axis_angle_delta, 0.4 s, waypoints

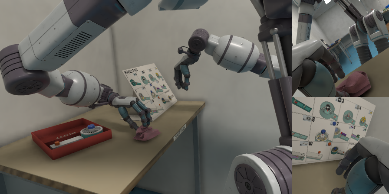R 613 -36 160, 1 0 -100, 99 17 1, 32, tips 22 32 153, 30 84 155, 6 84 154. L 440 231 48, -37 -40 -84, 59 60 -54, 32, tips 21 -30 154, 30 -83 154, 6 -82 155. Base. Camera -432 378 358, 96 -20 -21, -22 -97 -8

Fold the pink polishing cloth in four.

right position: -0.1 0.0 0.0; thumb: 0.0 0.0 0.0; index: 0.0 0.0 0.0; middle: 0.0 0.0 0.0
left position: 0.0 0.0 3.0; rotation: 0.74 -0.66 0.15 16.1; gripper: 3.3; thumb: 0.0 -0.1 0.0; index: 0.0 -0.2 0.1; middle: 0.0 -0.2 0.0
base: 0.0 0.0 0.0
